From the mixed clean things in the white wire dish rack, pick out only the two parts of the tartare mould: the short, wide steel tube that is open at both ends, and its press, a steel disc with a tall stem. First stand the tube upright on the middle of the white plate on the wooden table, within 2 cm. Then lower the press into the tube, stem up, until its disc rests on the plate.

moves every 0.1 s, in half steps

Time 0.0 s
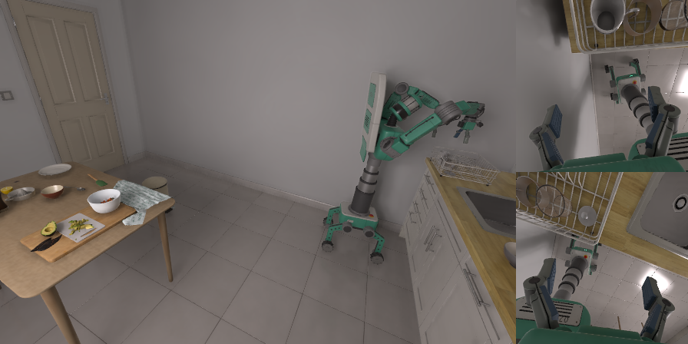C526 R850601626500600500472500404116e775549586 L872620722500600500472500404116e805535765

R498498501500500500495 L498498501
R501502502 L502500499500498500500
R507510506500502500481 L510504494500492500492
R518528512500504500500 L525510483500484500500
R530546520500506500462 L539516474500476500486
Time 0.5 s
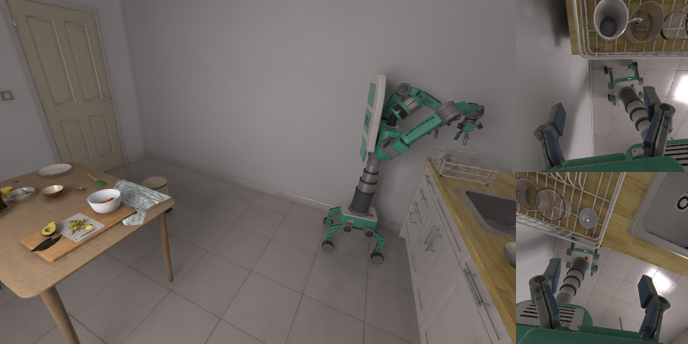C526 R853606627500600500470500405097e778550587 L876622719500600500481500402105e808536762

R541562524500506500500 L549522467500468500500
R548570530500508498475 L556526464499464498493
R550574533500510498500e562528525 L556528462499464498500
R548574532500510498477e564532526 L556526464500464500493
R546576530500508498500e561534527 L556526464500462500500
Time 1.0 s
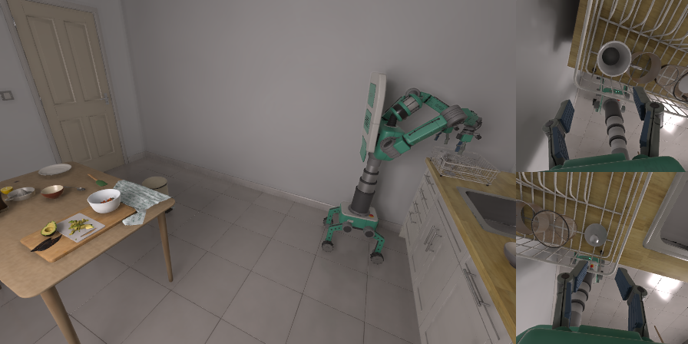C526 R867626635500600500463500407042e792556594 L892630709499600500514500401089e820543747

R543578527500508500500e559534529 L554528464499462498500
R530576520500506500500e551534520 L542538471499470498500
R514574512e537530509 L529550480500480498500
R503560505e524524502 L517550488500490498500
R498538501e515516499 L505538495499496498497
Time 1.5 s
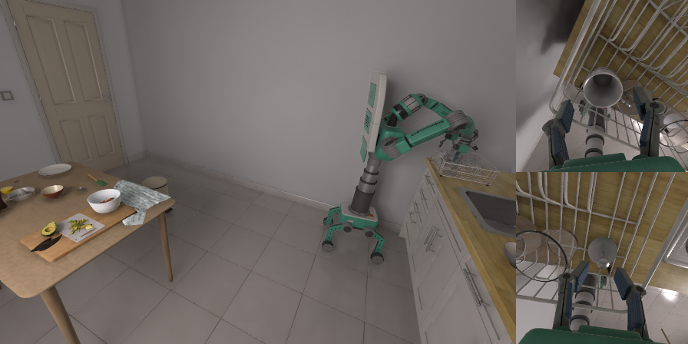C526 R873646639499600500460500409042e803563598 L901642702500600500534500406089e830552736

R496516499e509510498 L498520501
R496502501e504506499 L495506503
Re504506499
hold
hold
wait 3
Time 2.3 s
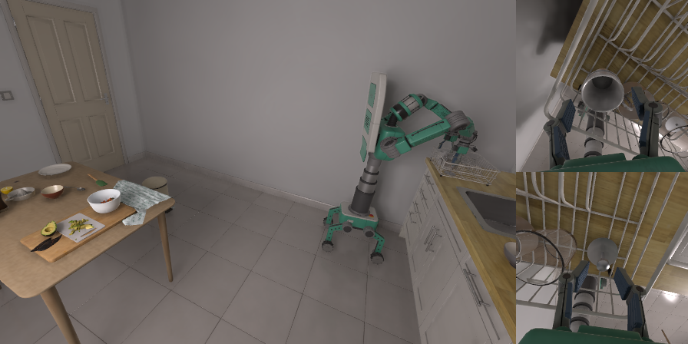C526 R873647639500600500460500409042e804564598 L901644703501600500535499406086e831553736

R498496501 L496494501
R496494501
hold
hold
hold
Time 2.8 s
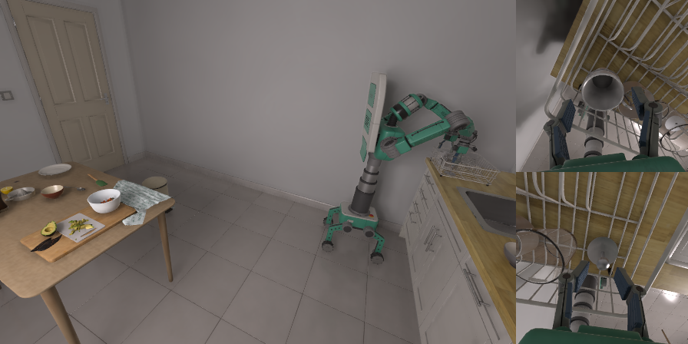C526 R873647639500600500460500409042e804563598 L901644703501600500535499406086e830553736

R500506500 L498506501
R500516498499500498500 L498516500502500500500
R500526498 L500528500
R500534500 L500534500
R498540500 L498530500
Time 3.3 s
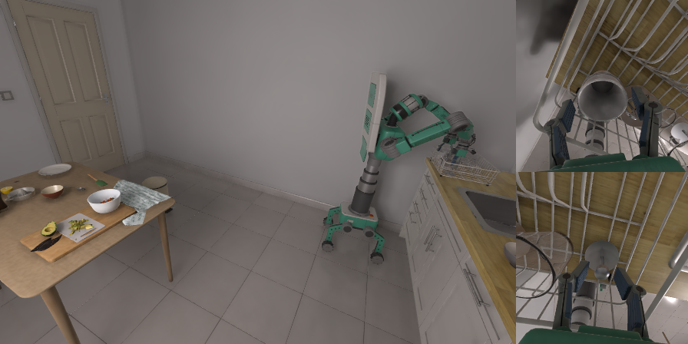C526 R873654638501600500460500409042e805565598 L901651702500600501535501406086e833555734

R498538501 L498522501
R498528501 L498510501
R498518501
R498508501e510514494
hold
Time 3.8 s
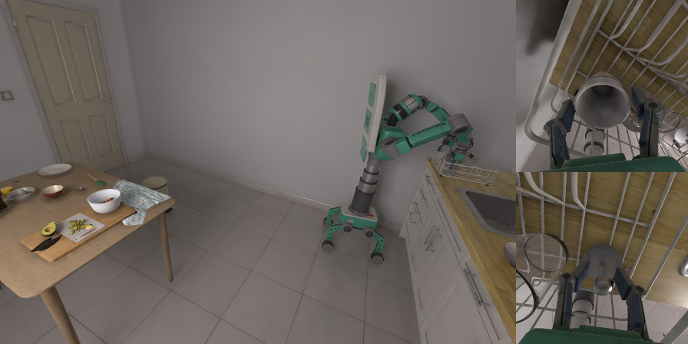C526 R873660638501600500460500409042e808568598 L901653702500600501535500406086e834556734

R498498500
R498496501500500500460 L498496501500500500471
R498496501500500500460 L498496501
R498496501500500500460
hold
R498498500500500500469
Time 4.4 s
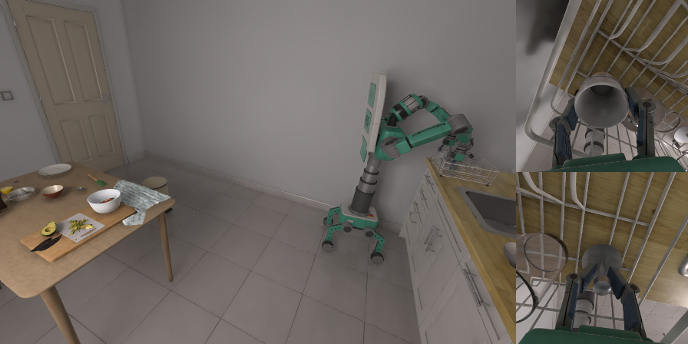C526 R873660638501600500460500409008e808568598 L901653702500600501535501406070e834556734

hold
hold
hold
R498486501 L498486500
R498472501 L498472500
R498448501 L498456501
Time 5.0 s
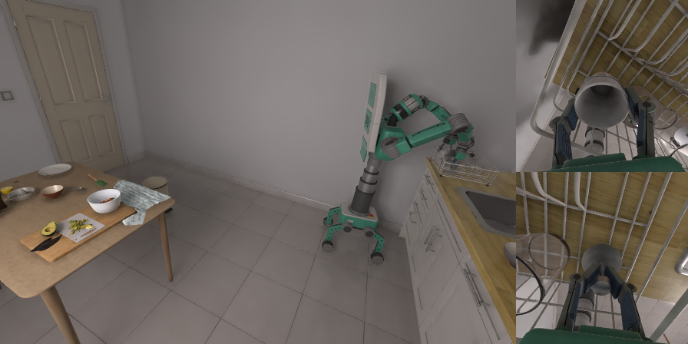C526 R873657638500600500460500409008e807567598 L901650702500600501535501406069e833555734

R496428501 L497450503
R498412501 L501458506500490500500
R498404501e480480499 L506472508500478500500
R498400500e480482499 L512486509500470500500
R493404494e480482499 L512492511500468500500
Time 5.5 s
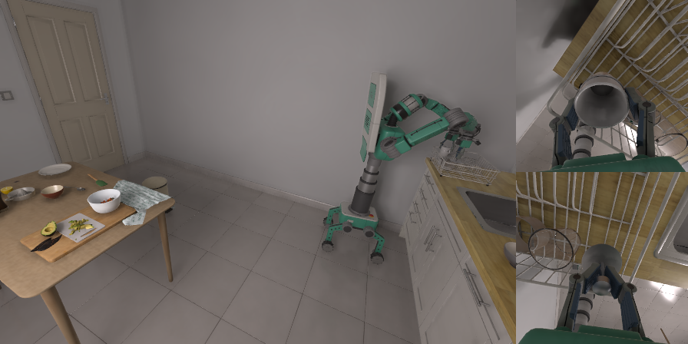C526 R873633638501600500460500409008e800560598 L903642704500600501550501413069e831553734

R472422481500494500500 L509494513500470500500
R449442463500486500500 L508494510500478500500
R439466453500484500500 L501496504500488500500
R441484453500486500500
R457494465500490502500 L498496500
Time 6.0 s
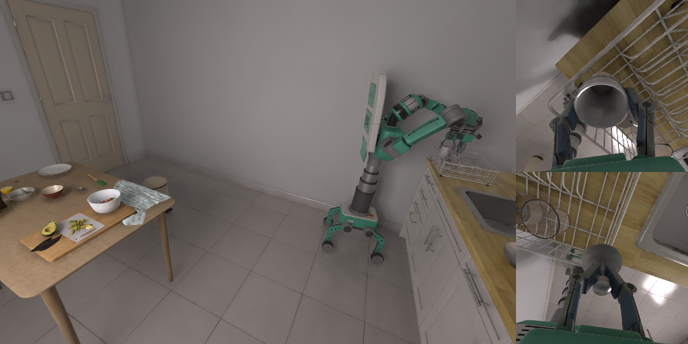C526 R860622628501600500470501405008e787554588 L905642705500600501562501421069e831554733

R474496479500492502500
R487498493
hold
hold
hold
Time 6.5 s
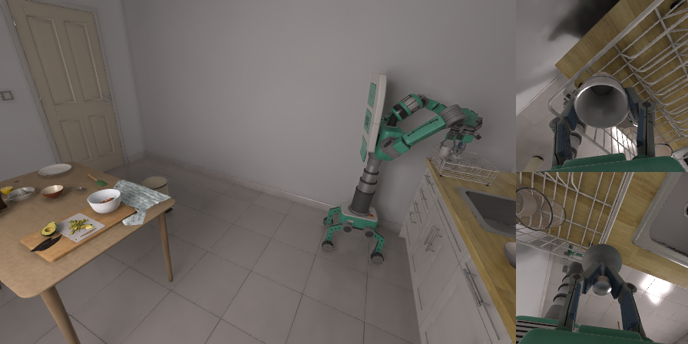C526 R858623626500600500473500404008e784554586 L905642705500600501561501421069e831554733

hold
hold
R499496504
hold
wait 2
L497510503
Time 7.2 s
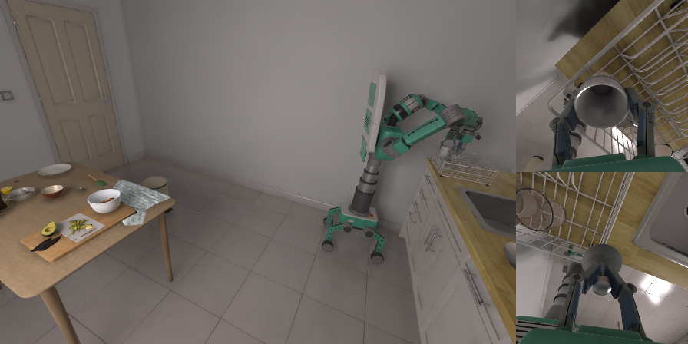C526 R858623626500600500473500404008e784554586 L905642705500600501561501421069e831554733

L497526503
L498536501
L500538502
L500532502
L497522503498498500517
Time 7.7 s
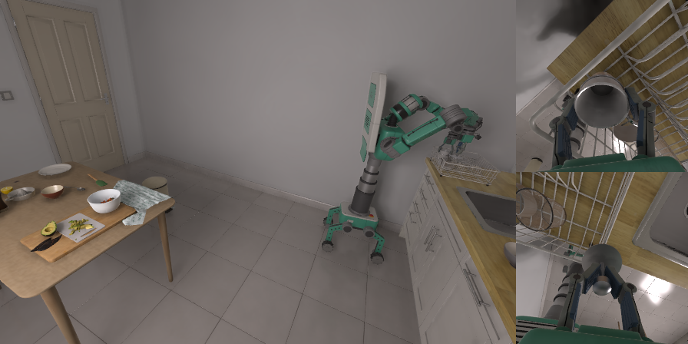C526 R858623626500600500473500404008e784554586 L905652705500600501562501421069e834557732

L497510503
L498500501500500500500
L498498501
hold
hold
hold
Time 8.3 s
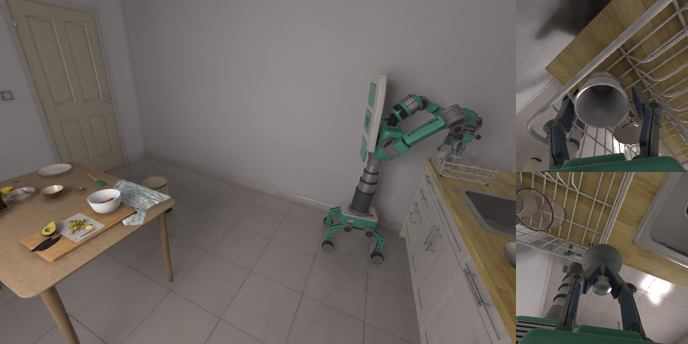C526 R858623626500600500473500404008e784554586 L905653706499600500562501421087e835558732

L500486502
L500472502
L498448501
L492434498500502500504
L481438475500510500500
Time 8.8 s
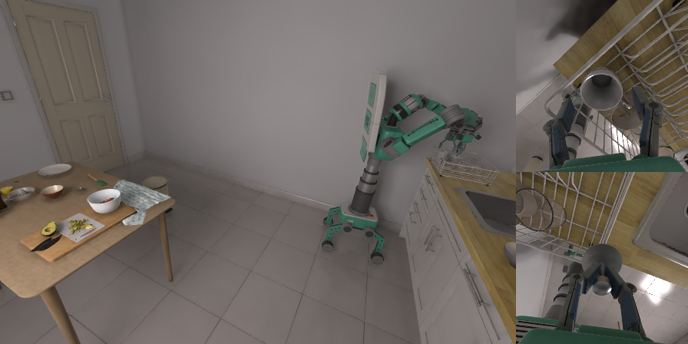C526 R858623626500600500473500404008e784554586 L904642705500600500561501421087e831555733

L467456449500520500509
L458478428500526498500e489498487
L454494419499530498512e498502491
L456512426498528500500e505510487
L463530440500522500500e517518488
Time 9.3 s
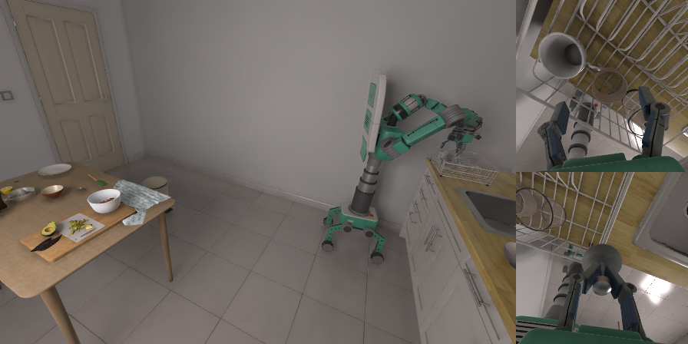C526 R858623626500600500473500404008e784554586 L894640685501600500540500408100e827553730

L480552464500514500500e527524490
L492562490
L497552503
L499532504
L499512504
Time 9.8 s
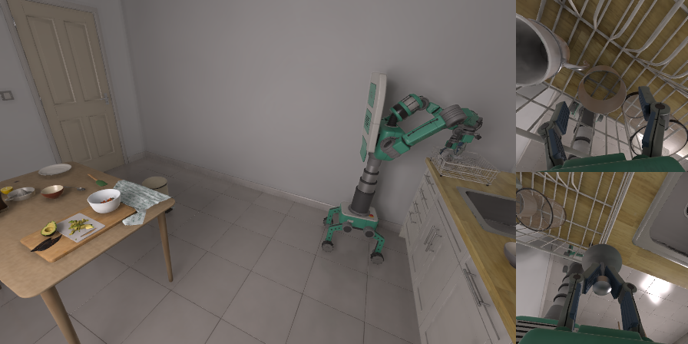C526 R858623626500600500473500404008e784554586 L892653682501600500536500407100e831558727

hold
hold
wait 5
L499506504
L499516504498500501500
L500528502
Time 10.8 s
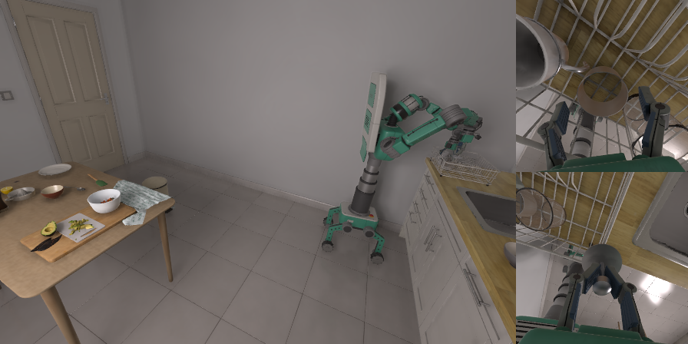C526 R858623626500600500473500404008e784554586 L892655682500600500536500407100e833558727

L500534502
L498530501
L498520501
L499508504
L499500504
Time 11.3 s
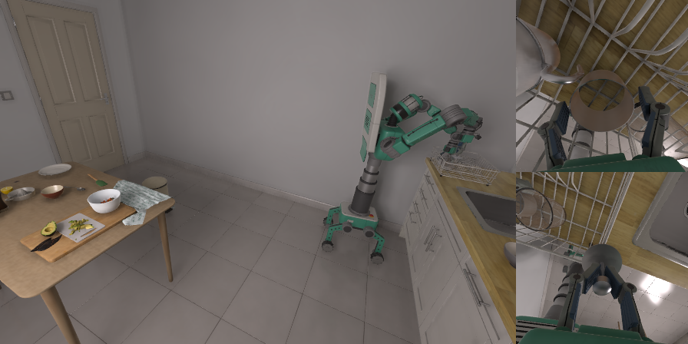C526 R858623626500600500473500404008e784554586 L892662682500600499536500407100e835561726

hold
L498496501500500500460
L498496501500500500460
L497498503500500500460
L499498504
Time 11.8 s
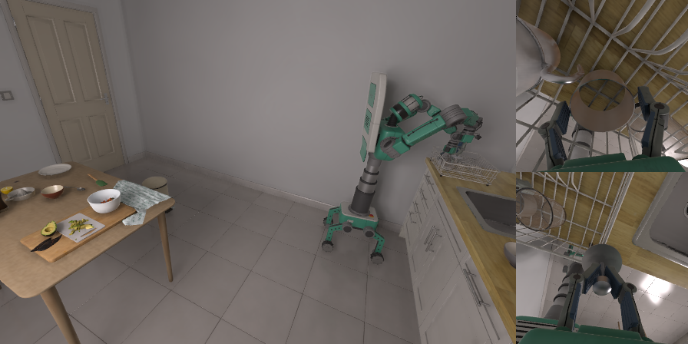C526 R858623626500600500473500404008e784554586 L892663682500600500536500407091e835561726

L499496504500500500460
L499496504500500500460
L498496501500500500490
L498496501500500500490
L498496501500500500490
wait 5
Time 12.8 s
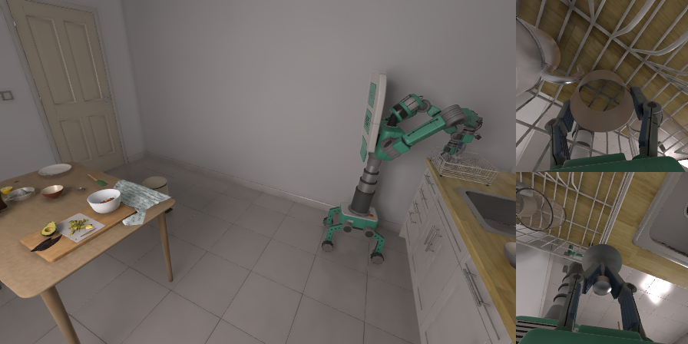C526 R858623626500600500473500404008e784554586 L892662682500600500536500407082e835561725

L499484504
L499468504
L497440503
L497416503
L497398503
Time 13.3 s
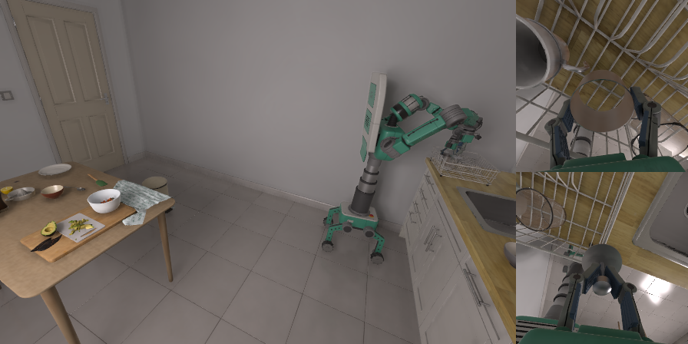C526 R858623626500600500473500404008e784554586 L892651682500600500536500407082e831557728

L495392503
L495392505
L491398512
L476422541500506500500
L460452571500512498500
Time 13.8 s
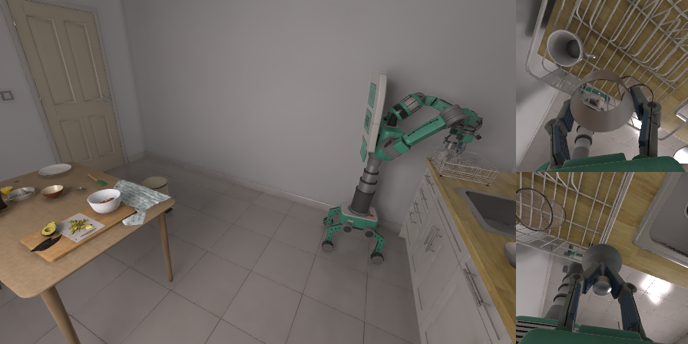C526 R858623626500600500473500404008e784554586 L890625686500600500534500406082e822548735

L451476585500514500500
L454488579500512500500e470468565
L467494560500508500500
L481496537500506500500
L490498516
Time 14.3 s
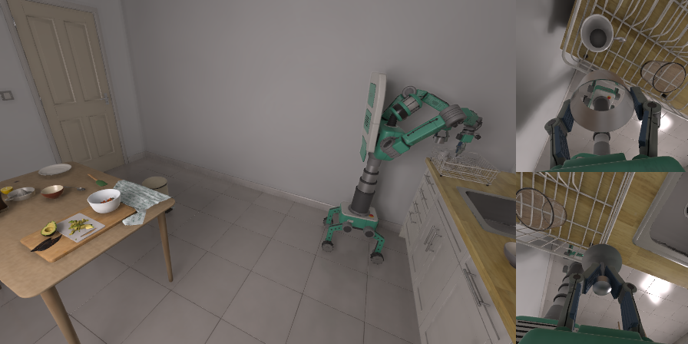C526 R858622626500600500473500404008e784554586 L880622703501600499525499403082e813539750

hold
hold
hold
hold
hold
B499499499
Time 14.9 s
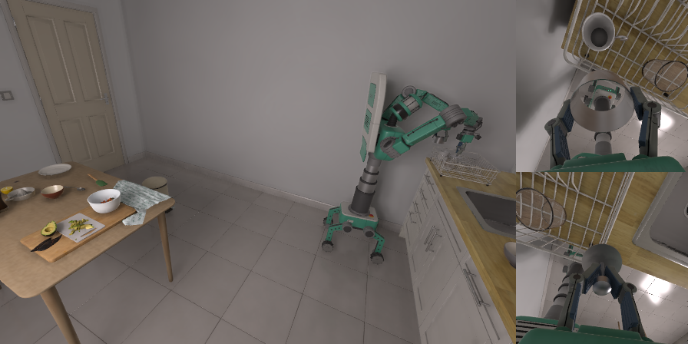C526 R858623626500600500473500404008e784554586 L880622703501600499525499403082e813539750

B494496495
B488492489
B482488482
B476484476
B469480471
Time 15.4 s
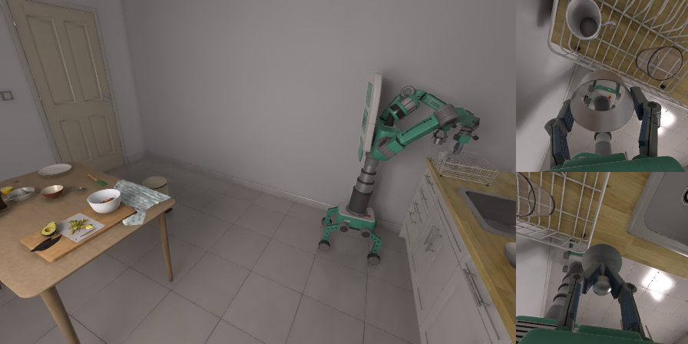C526 R846622619500600500468500405008e770554582 L872622695501600499520499402082e807539744

B463477466
B459475462
B454472457
B450470453
B446468450
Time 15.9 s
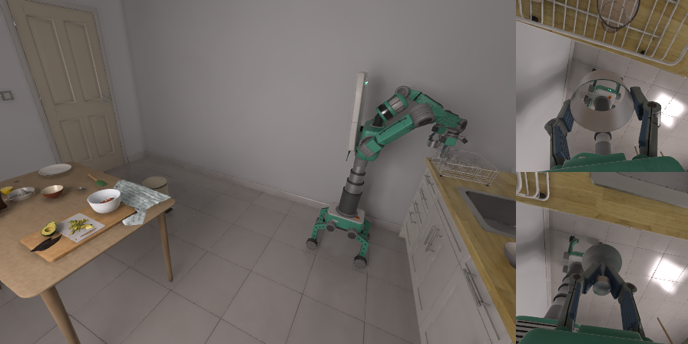C526 R807623599500600500454500411008e726554575 L843622671501600499505499400082e787539730

B444467447
B441465445
B439464443
B438463443
B439463443
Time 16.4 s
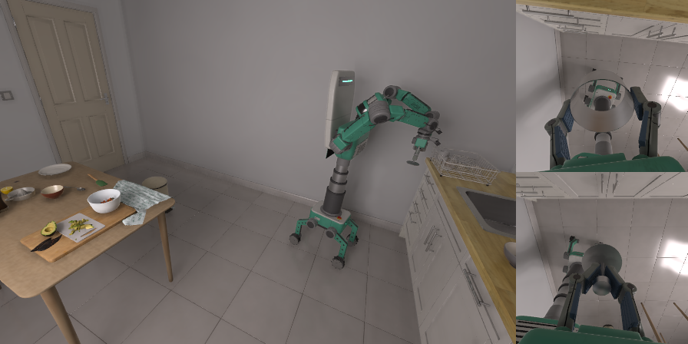C526 R748623583500600500436500423008e664554576 L799622645501600499484499401082e756539715

B440463443
B440464444
B442466446
L502496507 B445467448
B448469451
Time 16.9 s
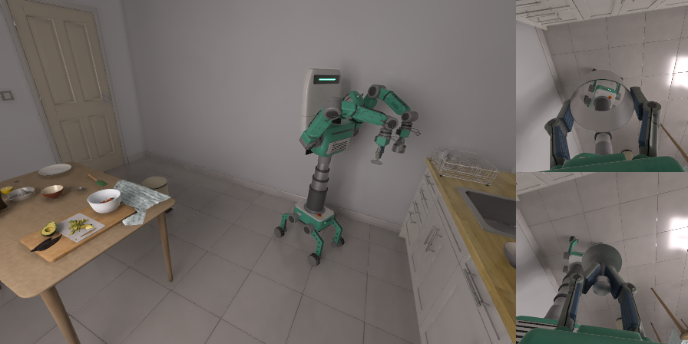C526 R688623580501600500422500438008e605554591 L750622630501600499464499407082e724539707

B452471455
B457474459
B462476464
B467479469
B472482474
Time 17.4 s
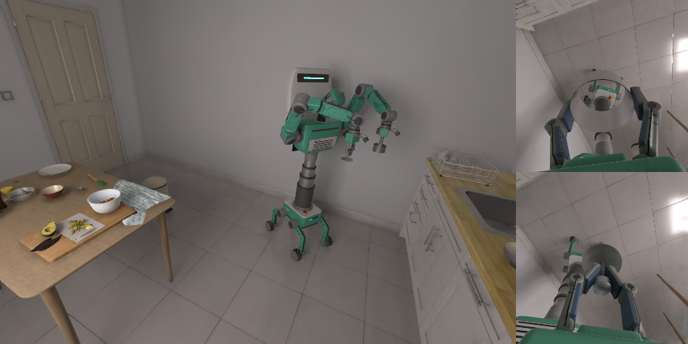C526 R645622585501600500413500450008e565554608 L715622626501600499450499413082e700539706

B478486479
B485490485
B491494491
hold
B499495496
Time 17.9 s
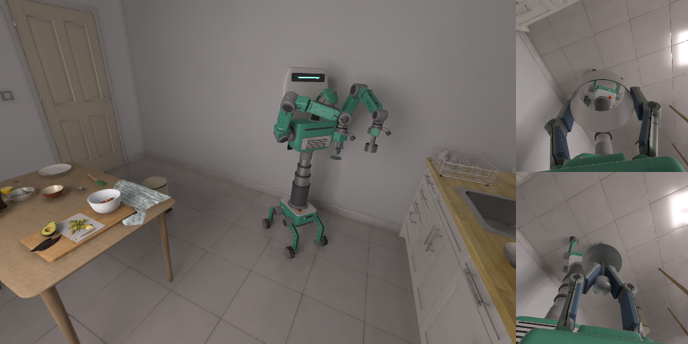C526 R631623588501600500411500454008e553554615 L702622625500600499446499416082e692539706

B499488491
B498480484
B497472478
B495464472
B493458467
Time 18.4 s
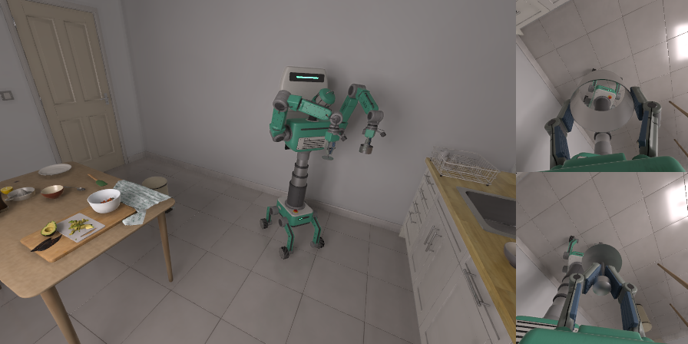C526 R613622584500600500408499461008e533554616 L687622616500600499440499420082e679539697

L488494499500500498500 B492453462
B492448458
B491443454
B489439450
L499496504 B488436447
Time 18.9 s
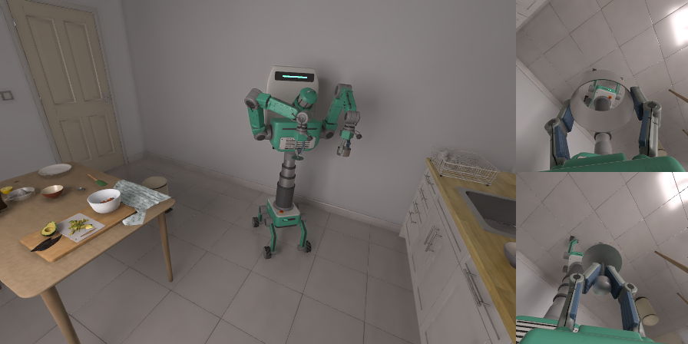C526 R563623578500600500403500476008e490554623 L640622597500600499428499431082e647539678

B488433445
B488430444
B488429443
B488430443
B487431443
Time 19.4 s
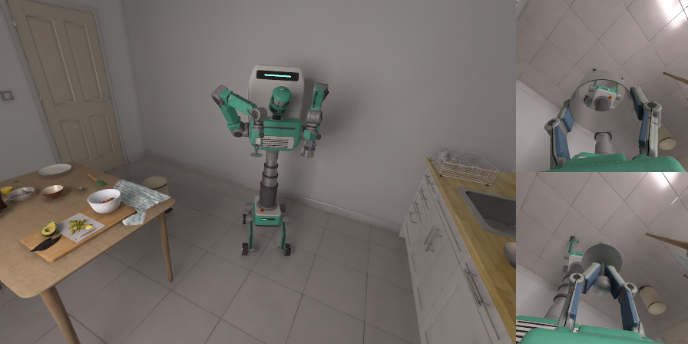C526 R498623583500600500400500497008e437554642 L578622585500600499415500448082e602539663

B488432445
B489435447
B489438450
B490442453
B491446456
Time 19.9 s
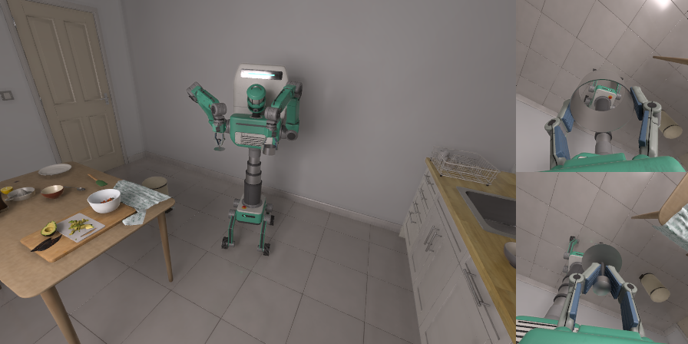C526 R440623600500600500401501517008e393554669 L519622587500600499406500465082e559539658

B492452461
B493458466
B495465471
B496471476
B497478482
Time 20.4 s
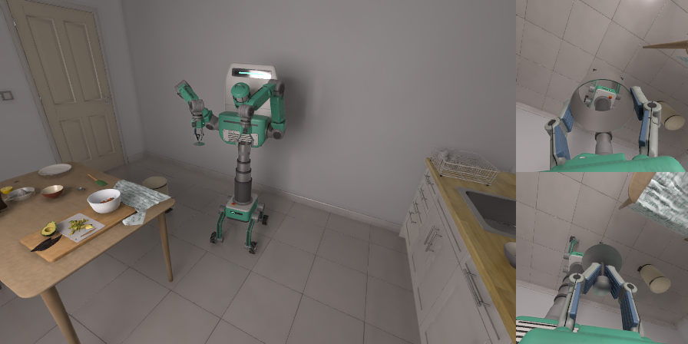C526 R406623616500600499404501529008e369554690 L483622593500600499403500477082e532539659

B498486489
B499494495
B502497497
B506494493
B512488488
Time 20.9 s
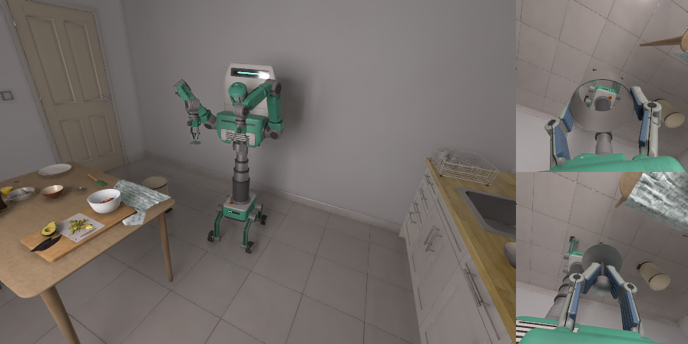C526 R401622619499600500405500532008e364554694 L477622594499600499402499480082e526539658

B517481482
B522475476
B527470470
B531466466
B535462461
